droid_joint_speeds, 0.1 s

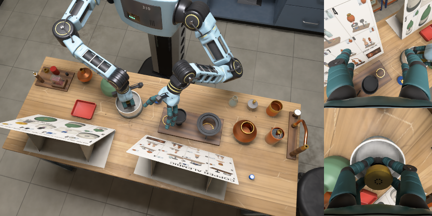R joints 85 7 -98 86 -95 81 -145, 429 49 76, 0 0 -100, 71 71 0, 17, tips 19 -16 130, 19 17 130, -19 17 130, -19 -16 130. L joints 19 48 -1 132 58 -94 105, 478 251 230, 58 -23 -78, -37 -93 0, 112, tips 19 66 131, 19 -66 131, -19 -66 131, -19 66 131. Torso joints 636. Base. Camera 800 476 1214, -33 -21 -92, -43 90 -5

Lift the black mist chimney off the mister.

[0.00, 0.00, 0.00, 0.00, 0.00, 0.00, 0.00, 0.98, 0.000, 0.000, 0.000, 0.000, 0.000, 0.000, 0.000, 0.000, 0.000, 0.000, 0.000, 0.000, 0.00, 0.00, 0.00, 0.00, 0.00, 0.00, 0.00, 0.00, 0.000, 0.000, 0.000, 0.000, 0.000, 0.000, 0.000, 0.000, 0.000, 0.000, 0.000, 0.000, 0.000, 0.000, 0.000, 0.00]
